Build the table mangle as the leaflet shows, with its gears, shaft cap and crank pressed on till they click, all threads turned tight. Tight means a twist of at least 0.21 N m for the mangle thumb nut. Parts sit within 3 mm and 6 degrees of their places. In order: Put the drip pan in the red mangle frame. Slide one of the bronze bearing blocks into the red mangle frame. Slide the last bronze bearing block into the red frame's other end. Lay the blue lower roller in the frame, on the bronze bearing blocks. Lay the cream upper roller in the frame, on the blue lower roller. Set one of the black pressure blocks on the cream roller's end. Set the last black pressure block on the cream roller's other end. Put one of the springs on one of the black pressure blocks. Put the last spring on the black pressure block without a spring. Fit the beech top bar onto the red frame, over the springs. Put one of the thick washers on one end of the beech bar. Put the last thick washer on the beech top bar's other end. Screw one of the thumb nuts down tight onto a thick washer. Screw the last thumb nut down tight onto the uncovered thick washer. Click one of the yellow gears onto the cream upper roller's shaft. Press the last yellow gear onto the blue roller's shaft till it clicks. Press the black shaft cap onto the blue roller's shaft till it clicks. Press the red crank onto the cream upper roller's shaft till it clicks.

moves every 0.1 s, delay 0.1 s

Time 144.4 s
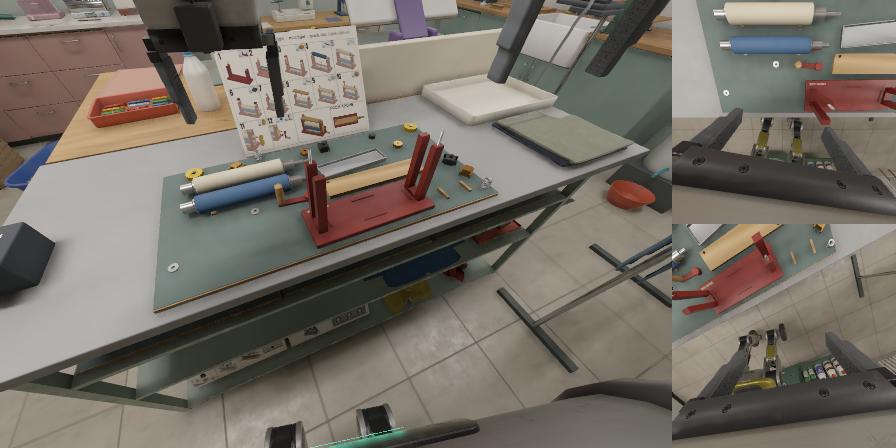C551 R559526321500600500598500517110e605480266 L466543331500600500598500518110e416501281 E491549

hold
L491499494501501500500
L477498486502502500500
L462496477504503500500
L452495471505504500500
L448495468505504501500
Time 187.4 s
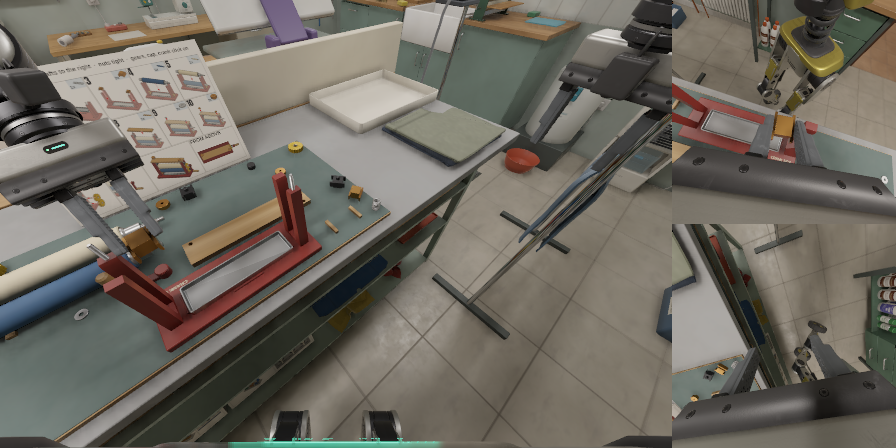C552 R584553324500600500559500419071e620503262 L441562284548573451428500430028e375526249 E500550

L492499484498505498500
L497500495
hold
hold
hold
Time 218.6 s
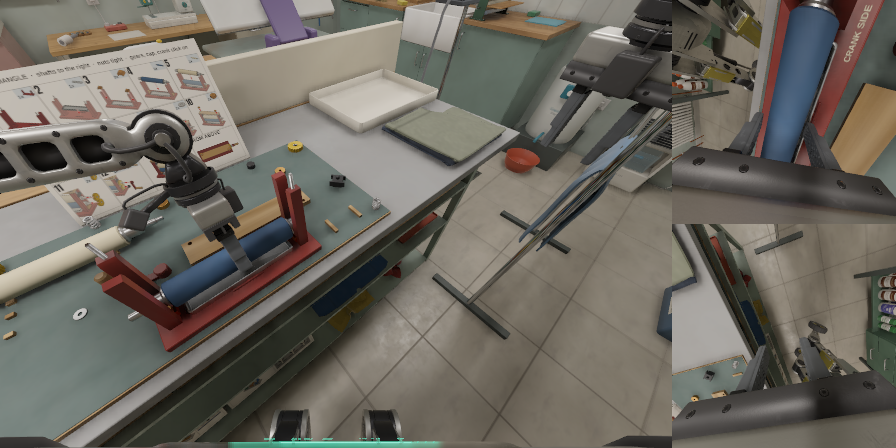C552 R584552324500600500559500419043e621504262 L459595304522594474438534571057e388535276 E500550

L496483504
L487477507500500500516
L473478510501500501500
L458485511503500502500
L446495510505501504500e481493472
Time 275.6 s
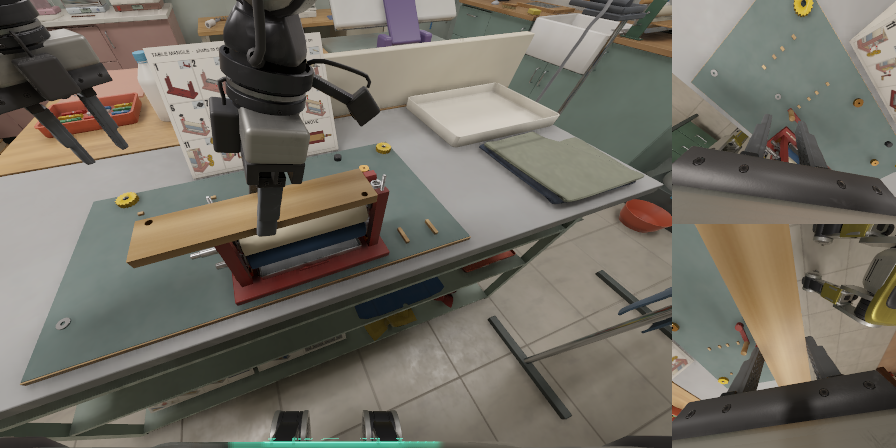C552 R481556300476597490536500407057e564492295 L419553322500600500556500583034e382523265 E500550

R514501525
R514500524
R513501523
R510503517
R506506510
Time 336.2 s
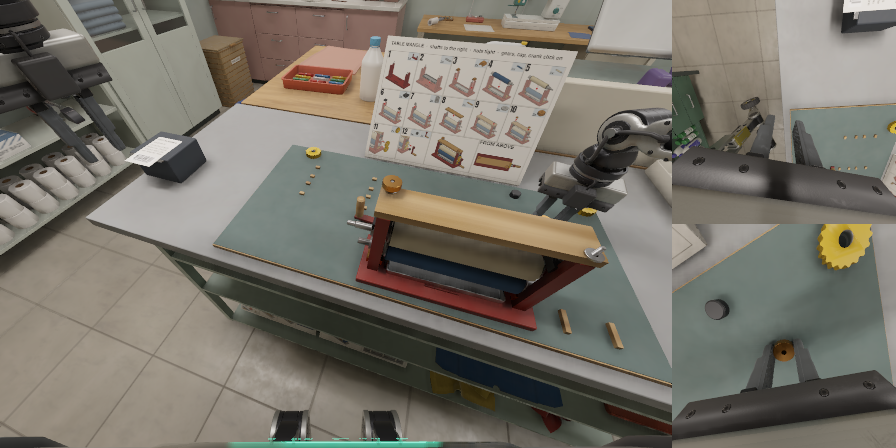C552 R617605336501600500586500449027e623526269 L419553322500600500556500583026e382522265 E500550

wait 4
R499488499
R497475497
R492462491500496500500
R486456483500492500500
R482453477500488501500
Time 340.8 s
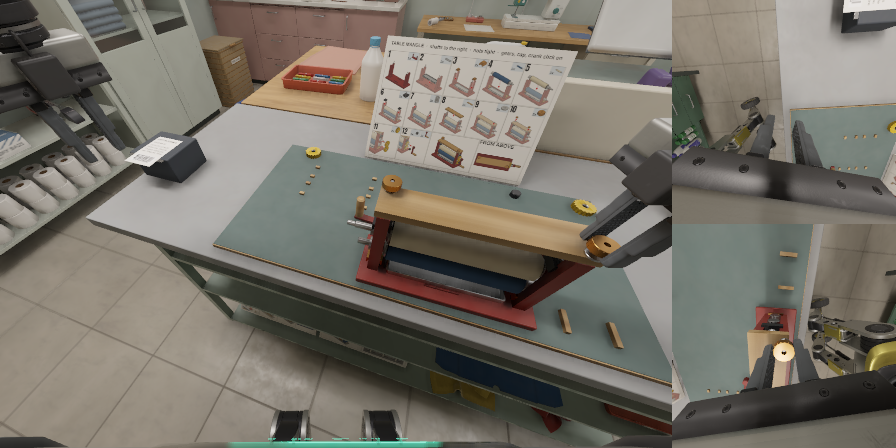C551 R579561288500600500478500402027e632524243 L419552322500600500556500583026e382522265 E500550

R500501501500560500500
R500501501500560500500
R500501501500560500500
R500501501500560500500
R501501500500559500500
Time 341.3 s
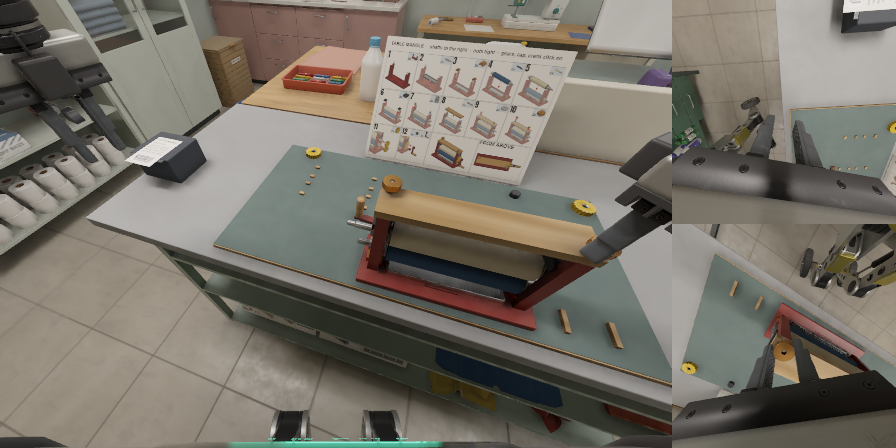C551 R579561288500600500406500466027e632524242 L419553322500600500556500583026e382522265 E500550

R501501500500559500500
R501501500500560500500
R500501500500560500500
R500501500500560500500
R500501500500559500500
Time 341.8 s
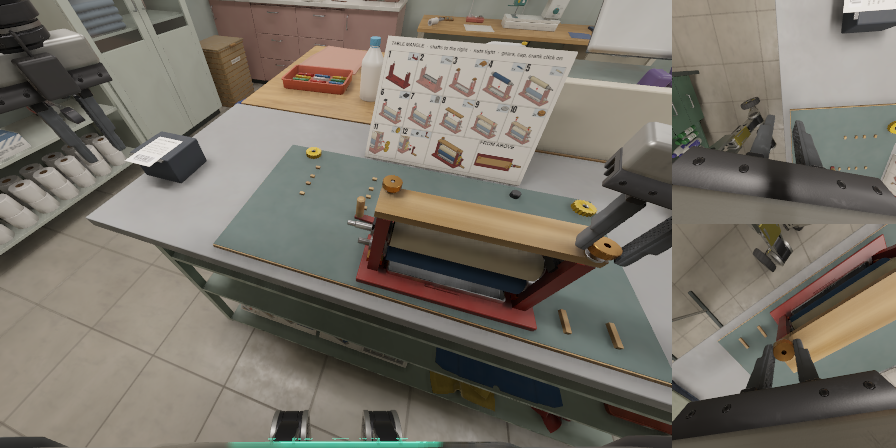C552 R579561288500600500428500569027e632524242 L419553322500600500556500583026e382522265 E500550

R500501500500559500500e499498499
R500501499500560500500
R500501499500556500510
R500501499500535500500
hold
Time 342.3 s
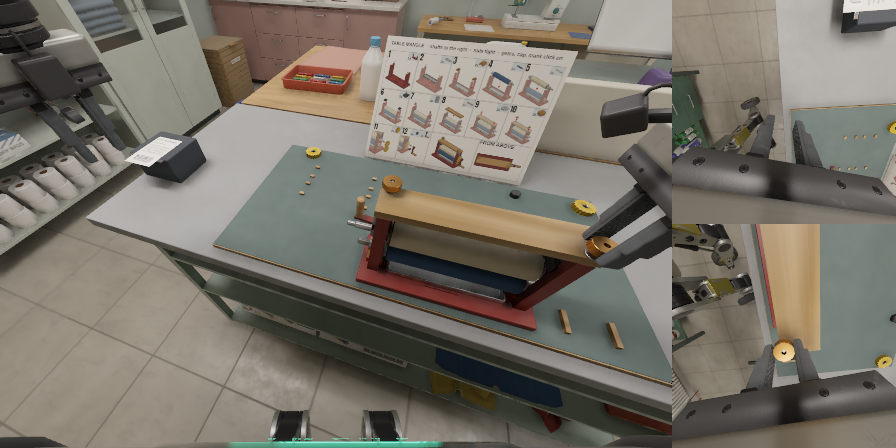C552 R579562288500600500535500594037e632524242 L419553322500600500556500583026e382522265 E500550

hold
R500500501500496500500
R500500501500475500500
R500500501500453500500
R500500500500443500500
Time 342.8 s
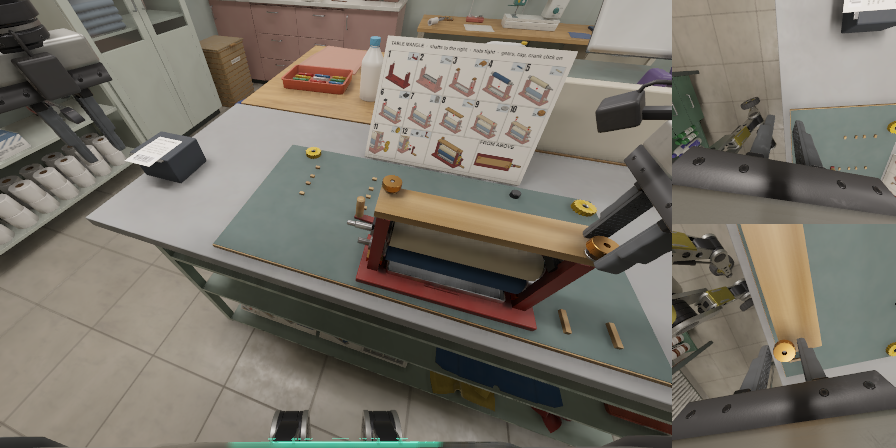C552 R579562288500600500524500597037e632524242 L419552322500600500556500583026e382522265 E500550

R500500500500441500500
R500500500500440500500e499498499
R500500500500440500500
R500500500500441500500
R500500500500441500500
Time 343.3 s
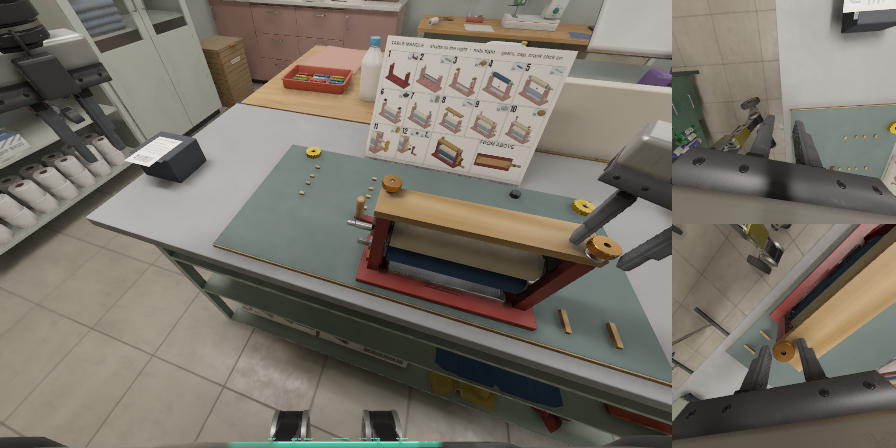C552 R579562288500600500418500557037e632524242 L419552322500600500556500583026e382521265 E500550

R500500500500441500500
R500500500500441500500
R500500500500441500500
R500500500500440500500
R500500500500440500500e500498498
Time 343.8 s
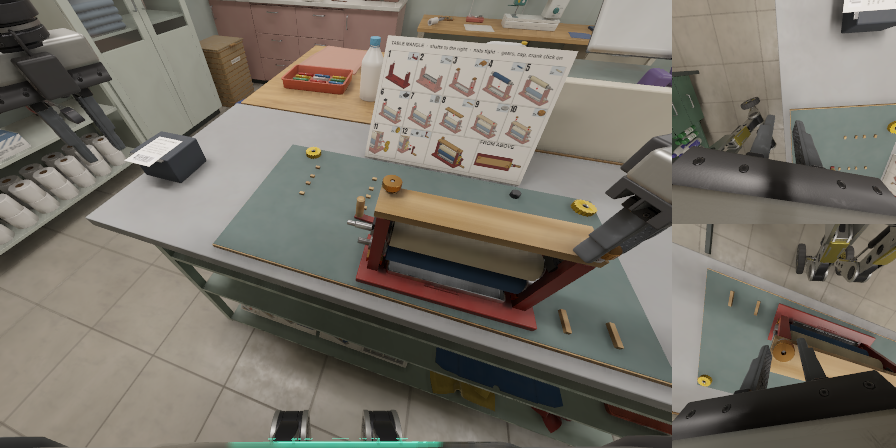C552 R579562288500600500407500462037e632524242 L419552322500600500556500583026e382522265 E500550

R500500500500441500500
R500500500500441501500
R500501500500441500500
R500500500500441500500
R500500500500440500500
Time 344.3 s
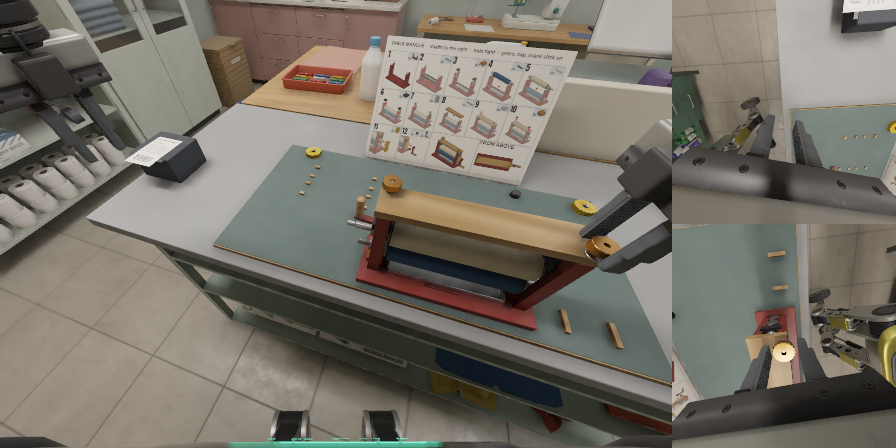C552 R579562288500600500493500400037e632524242 L419552322500600500556500583026e382521265 E500550

R500500500500440500500
R500500500500441500500
R500500500500441500500e499498499
R500500500500441500500
R500500500500441500500
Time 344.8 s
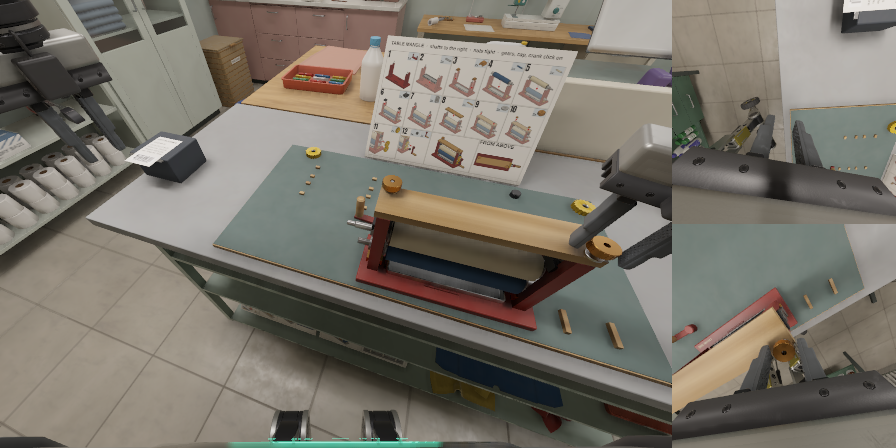C552 R579562288500600500586500449037e632525242 L419553322500600500556500583026e382522265 E500550

R500500500499441500500
R500500500500440500500
R500500500500448500485
R500500500500490500500
R500500500500535500500
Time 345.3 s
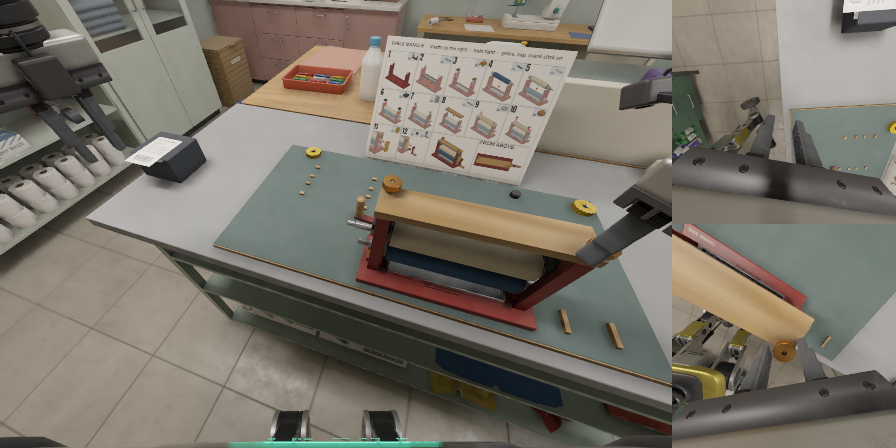C552 R579562288500600500585500553027e632525242 L419553322500600500556500583026e382522265 E500550

R500500500500556500500
R500500500500559500500e499497499
R500500500500559500493
R500500500500559500500
R500500500500560500504
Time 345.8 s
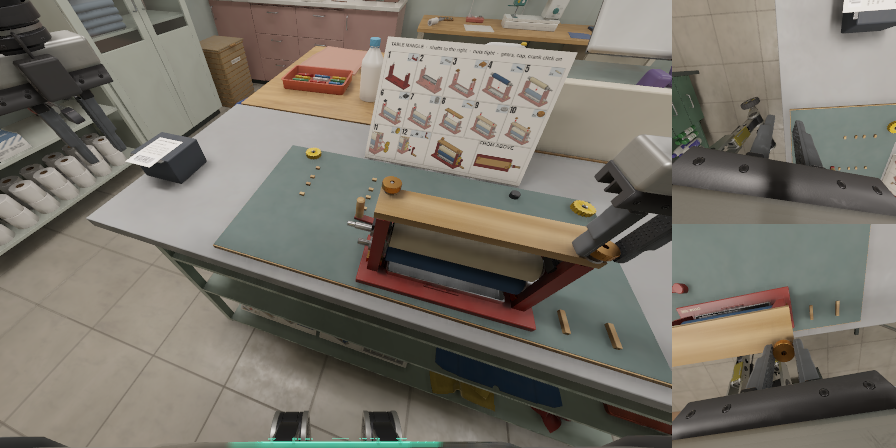C551 R579562288500600500589500455027e632525242 L419553322500600500556500583026e382522265 E500550

R500500500500560500500
R500500500500559500500
R500500500500559500500
R500500500500560500500
R500500500500560500500
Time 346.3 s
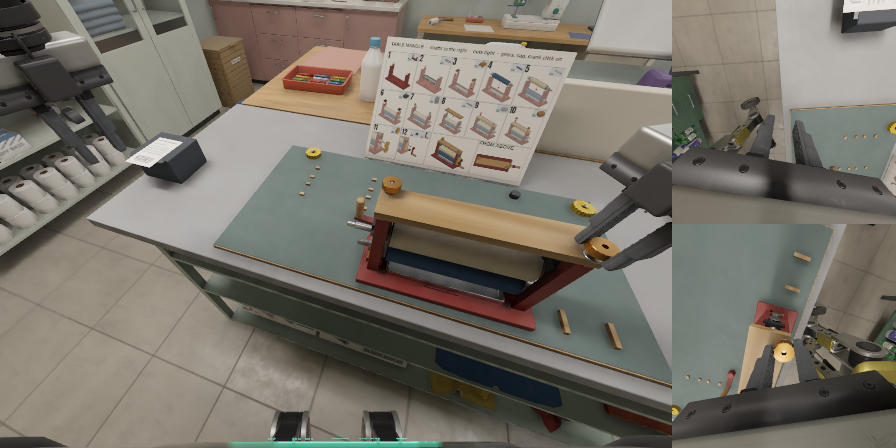C552 R579562288500600500511500401027e632525242 L419553322500600500556500583026e382522264 E500550

R500500500500559500500e499498498
R500500500500559500500
R500500500500559500500
R500500500500560500500
R500500500500560500500
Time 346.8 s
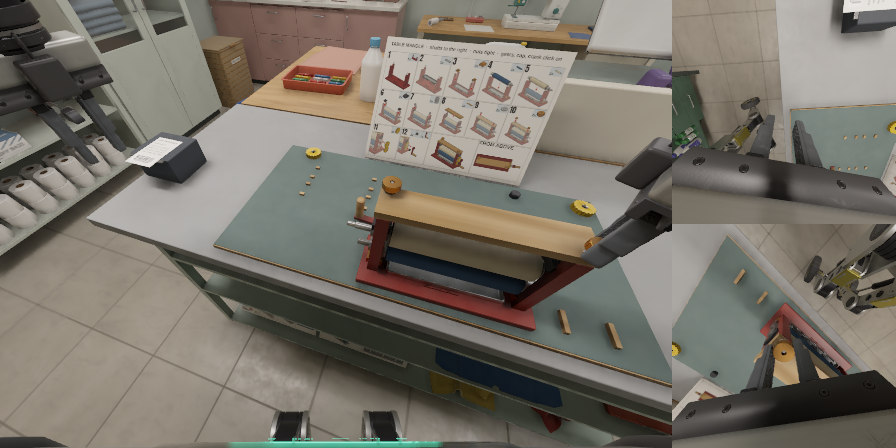C552 R579562288500600500416500446027e632525242 L419553322500600500556500583026e382522265 E500550

R500500500500559500500
R500500500500559500500
R500500500500559500500
R500500500500560500500e499498498
R500500500500560500500
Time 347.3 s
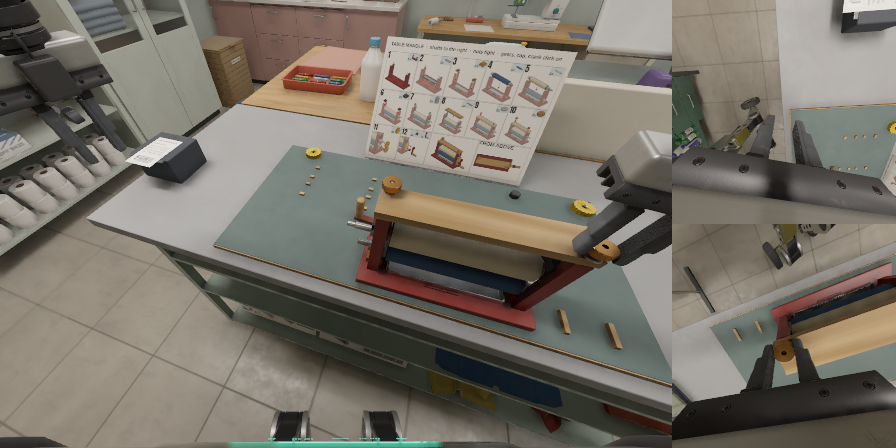C552 R579562288500600500421500561027e632525242 L419553322500600500556500583026e382522265 E500550

R500500500500559500500
R500500500500559500500
R500500500500560500500
R500500500500556500500
R500500500500535500500
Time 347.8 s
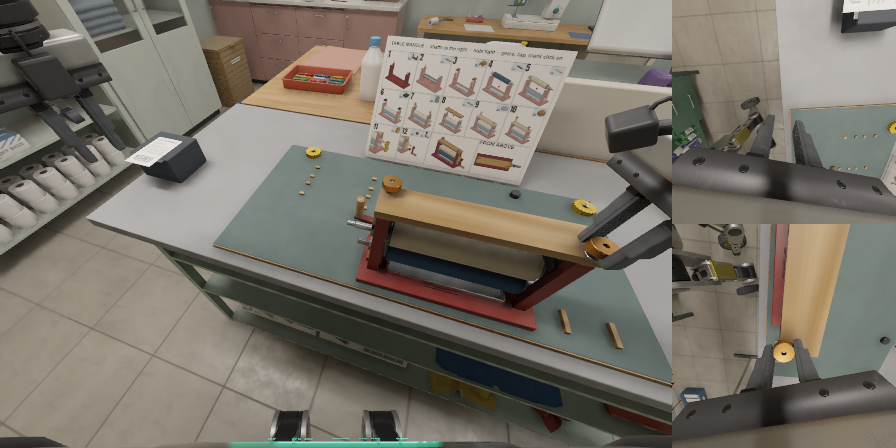C552 R579562288500600500509500600027e632524242 L419553322500600500556500583026e382522265 E500550

hold
hold
R500500500500500500500
R500500500500500500510
hold
